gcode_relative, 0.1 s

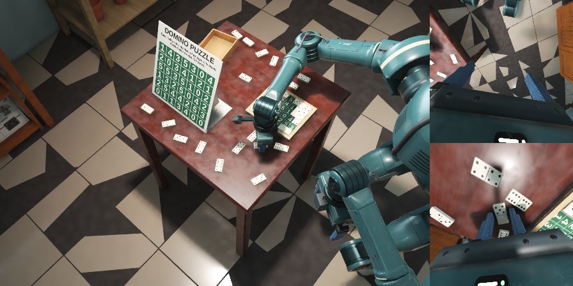R 460 -219 737, 0 0 -100, -14 -99 0, 34. L 395 131 960, 0 0 -100, 0 100 0, 110. Base. Camera 690 407 1879, -6 -50 -86, -98 18 -4

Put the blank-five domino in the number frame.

T1 G91 G1 X0.0 Y0.0 Z0.0 A0.0 B0.0 C0.0 S15.9
